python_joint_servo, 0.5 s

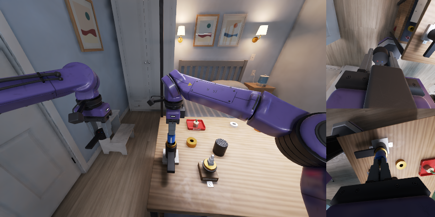R joints 128 11 73 72 89 116 -72, 505 -10 182, 0 0 -100, 100 0 0, 8. L joints 165 42 36 101 -6 -111 70, 443 259 211, 0 0 -100, 0 -100 0, 41. Torso joints 560. Base. Camera 141 5 502, 87 5 -50, 6 -100 0
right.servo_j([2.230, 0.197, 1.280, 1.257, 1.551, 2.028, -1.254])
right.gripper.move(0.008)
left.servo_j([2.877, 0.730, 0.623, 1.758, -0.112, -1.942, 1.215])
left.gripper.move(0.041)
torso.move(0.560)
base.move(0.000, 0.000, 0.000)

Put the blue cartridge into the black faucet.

right.servo_j([2.207, 0.213, 1.282, 1.293, 1.546, 1.993, -1.221])
right.gripper.move(0.000)
left.servo_j([2.877, 0.729, 0.623, 1.757, -0.111, -1.942, 1.215])
left.gripper.move(0.031)
